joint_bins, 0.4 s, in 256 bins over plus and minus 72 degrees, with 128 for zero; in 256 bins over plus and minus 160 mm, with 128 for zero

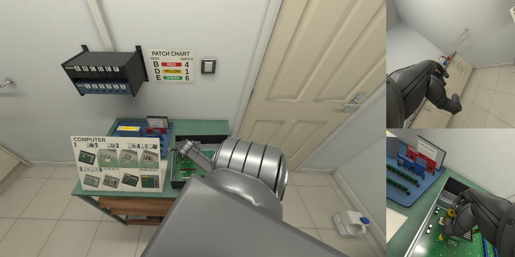R joints -13 17 18 97 -4 -57 63, 399 -461 69, 22 10 -97, 41 -91 0, 14, tips 14 21 90, 15 59 92, 6 36 62, -8 34 56, -18 33 50. L joints 13 53 -8 126 29 -65 27, 530 301 378, 41 8 -91, -90 15 -40, 28, tips 13 -11 91, 13 -67 92, 5 -36 62, -8 -34 55, -18 -33 50. Torso joints 920. Base. Head -60 46. Camera 92 -70 772, 35 -61 -72, -87 -50 0

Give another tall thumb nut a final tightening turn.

127 129 129 132 130 125 127 46 128 128 128 128 128 128 128 128 128 128 128 128 128 128 128 128 128 128 128 128 128 128 90 128 128 128 128 128 128 128 128 128 128 128 128 128 128 128 128 128 128 128 128 128
